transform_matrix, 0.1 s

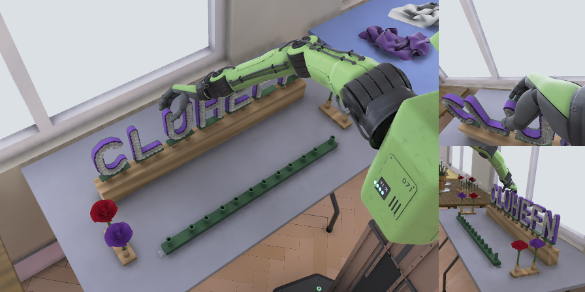R 385 -672 1028, 68 21 -71, 29 -96 0, 46, tips 15 16 124, 21 76 125, 4 76 125, -12 77 122. Base. Camera 553 271 2055, -21 -58 -79, -94 34 1
matrix: 0.676 0.287 0.679 0.385 0.200 -0.958 0.206 -0.672 0.709 -0.004 -0.705 1.028; gripper: 0.046; thumb: 0.015 0.016 0.124; index: 0.021 0.076 0.125; middle: 0.004 0.076 0.125; ring: -0.012 0.077 0.122
base: 0.000 0.000 0.000

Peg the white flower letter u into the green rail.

matrix: 0.677 0.281 0.681 0.385 0.194 -0.960 0.203 -0.672 0.710 -0.005 -0.704 1.026; gripper: 0.038; thumb: 0.015 0.020 0.124; index: 0.021 0.071 0.125; middle: 0.004 0.071 0.125; ring: -0.012 0.072 0.122
